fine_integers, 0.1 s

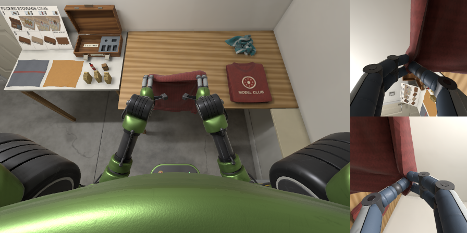R 515 -115 416, 97 0 -26, 26 0 97, 0, tips 0 -7 145, 12 6 146, -12 7 147. L 515 113 416, 97 0 -26, -26 0 -97, 0, tips 0 8 144, 12 -7 147, -12 -6 147. Base. Head 0 68. Camera 91 -1 1021, 37 0 -93, 0 -100 0
51506,-11526,41613,14005,14016,10721,0,0,-661,14509,1152,553,14553,-1152,739,14716,51489,11313,41636,-13964,13992,-10799,0,0,753,14438,1152,-687,14675,-1151,-649,14735,0,0,0,-17,11850

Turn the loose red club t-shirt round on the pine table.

51489,-11541,41623,13977,13997,10731,0,0,2191,12693,1152,-1542,13440,-1152,-1657,13405,51468,11319,41645,-13942,13975,-10810,26,0,-2010,12719,1152,1645,13397,-1152,1844,13371,36,-10,0,-25,11843
